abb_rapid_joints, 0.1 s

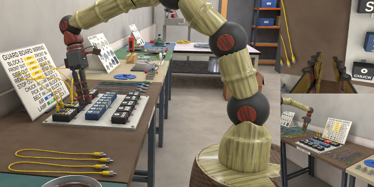R joints 35 20 19 73 7 84 -19, 523 -306 995, -15 26 -95, -33 -92 -20, 24. Torso joints 91. Base. Camera 573 812 1322, -22 -94 -27, -97 22 1
MoveAbsJ [35.4,20.3,19.0,72.6,7.5,84.0,-18.7], vmax, fine, tool0;
g_MoveTo 23.7;
Set_torso [90.5];
Set_base [0.0,0.0,0.0];

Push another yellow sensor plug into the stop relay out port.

MoveAbsJ [30.5,23.6,18.4,71.2,8.8,90.7,-14.7], vmax, fine, tool0;
Set_base [0.0,-0.1,0.0];
